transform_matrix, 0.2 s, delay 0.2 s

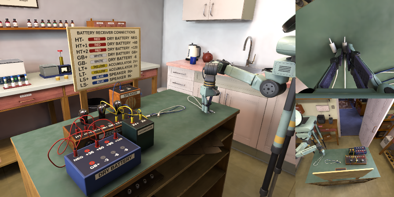R 467 323 19, 0 0 -100, 39 92 0, 10. Base. Camera -75 1318 482, 68 -64 -35, -68 -73 1
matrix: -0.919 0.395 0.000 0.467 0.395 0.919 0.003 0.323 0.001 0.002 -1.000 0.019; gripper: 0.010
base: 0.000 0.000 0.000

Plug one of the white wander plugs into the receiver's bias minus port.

matrix: -0.919 0.395 0.001 0.474 0.395 0.919 0.002 0.323 0.000 0.002 -1.000 0.068; gripper: 0.000
